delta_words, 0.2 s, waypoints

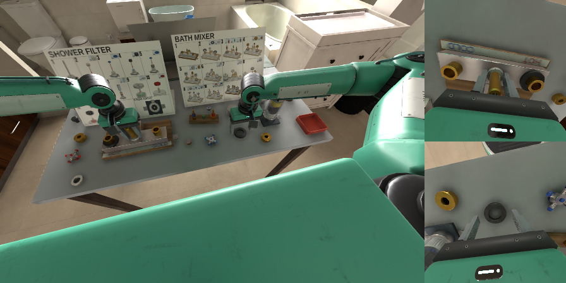R 126 494 375, 1 100 0, -97 0 -23, 76. L -312 462 320, 0 100 0, -97 0 -23, 37. Base. Camera 526, 0 85 53, 100 0 0

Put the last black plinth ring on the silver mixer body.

R down 8 tipaway 0 L right 0 close 10 B500500500
